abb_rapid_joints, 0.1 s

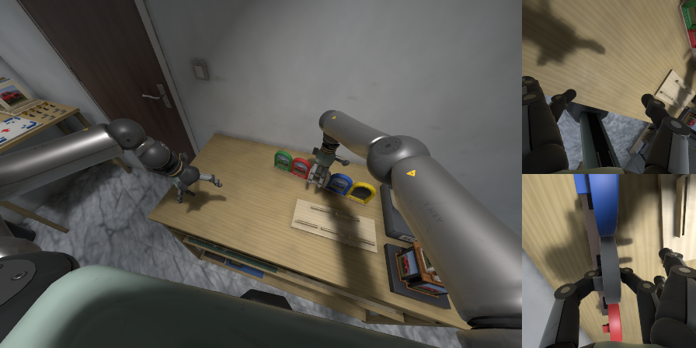R joints 87 -2 -133 28 -62 31 -30, 717 -155 110, 6 -4 -100, -94 33 -7, 1, tips 0 -11 144, 23 78 144, 0 7 146, -23 78 145. L joints 60 76 -66 121 -68 -4 -120, 465 304 191, 21 -30 -93, 31 -88 35, 99, tips 0 60 145, 23 -100 131, 0 -57 147, -23 -102 129. Torso joints 820. Base. Head 11 50. Camera 131 18 742, 63 12 -77, 19 -98 0
T_ROB_R: MoveAbsJ [86.8,-2.1,-133.3,28.2,-61.6,31.2,-29.7], vmax, fine, tool0;
T_ROB_R: g_MoveTo 0.6;
T_ROB_R: Set_thumb [0.0,-10.8,143.7];
T_ROB_R: Set_index [23.0,78.0,144.5];
T_ROB_R: Set_middle [0.0,7.4,146.2];
T_ROB_R: Set_ring [-23.0,78.2,144.8];
T_ROB_L: MoveAbsJ [59.9,76.3,-65.7,120.5,-67.9,-3.7,-119.5], vmax, fine, tool0;
T_ROB_L: g_MoveTo 99.2;
T_ROB_L: Set_thumb [0.0,59.6,145.4];
T_ROB_L: Set_index [23.0,-100.1,131.4];
T_ROB_L: Set_middle [0.0,-57.3,146.7];
T_ROB_L: Set_ring [-23.0,-102.4,129.2];
Set_torso [819.7];
Set_base [0.0,0.0,0.0];
Set_head [11.2,50.0];

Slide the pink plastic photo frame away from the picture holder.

T_ROB_R: MoveAbsJ [86.7,-2.3,-133.5,27.8,-61.4,31.3,-29.6], vmax, fine, tool0;
T_ROB_R: g_MoveTo 0.8;
T_ROB_R: Set_thumb [0.0,-11.2,143.5];
T_ROB_R: Set_index [23.0,78.8,144.6];
T_ROB_R: Set_middle [0.0,8.4,146.2];
T_ROB_L: g_MoveTo 99.7;
T_ROB_L: Set_thumb [0.0,59.2,145.3];
T_ROB_L: Set_index [23.0,-103.7,128.0];
T_ROB_L: Set_middle [0.0,-56.9,147.1];
T_ROB_L: Set_ring [-23.0,-102.1,128.8];
Set_base [0.0,0.2,0.0];
